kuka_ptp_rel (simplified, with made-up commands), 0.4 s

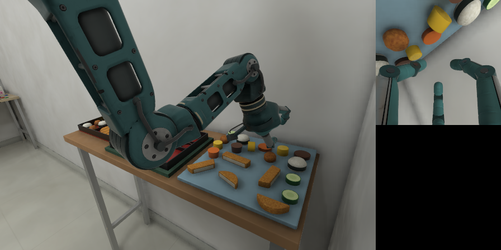R joints 13 6 106 -13 -95 -27, 542 -111 92, 79 -7 -60, 58 35 73, 49, tips 0 -33 153, 29 16 152, -29 17 153. Torso joints 778. Base. Camera -25 -260 345, 71 60 -38, 61 -78 -9

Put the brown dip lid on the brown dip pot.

PTP_REL {A1 3.55, A2 14.35, A3 -16.87, A4 -12.75, A5 1.94, A6 -47.57}
